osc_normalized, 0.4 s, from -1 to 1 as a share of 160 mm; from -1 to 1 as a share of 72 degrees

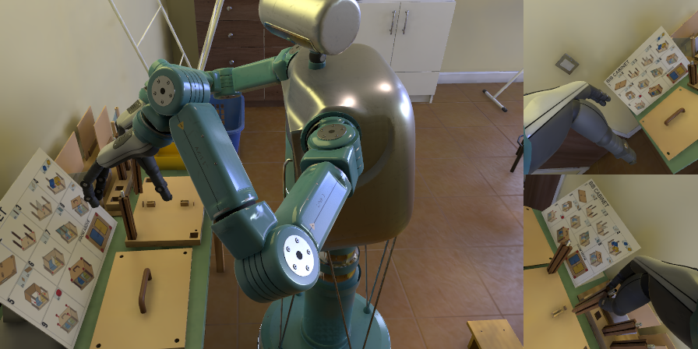R 571 -119 954, 9 1 -100, 88 46 8, 7, tips 15 31 124, 15 62 125, 6 44 63. L 449 347 1139, 0 0 -100, -100 0 0, 96, tips 15 12 123, 21 -106 124, 4 -106 125. Base. Camera 246 951 1597, -2 -82 -57, -100 3 -1

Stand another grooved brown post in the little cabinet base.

[-0.313, 0.214, -0.042, 0.000, -0.036, 0.218, 1.00, 0.000, 0.000, 0.000, 0.000, 0.000, 0.000, 0.000, 0.000, 0.000, 0.000, 0.000, 0.000, 0.000, 0.000, 0.000, -1.00, 0.000, 0.000, 0.000, 0.000, 0.000, 0.000, 0.000, 0.000, 0.000, 0.000, 0.000, 0.000]
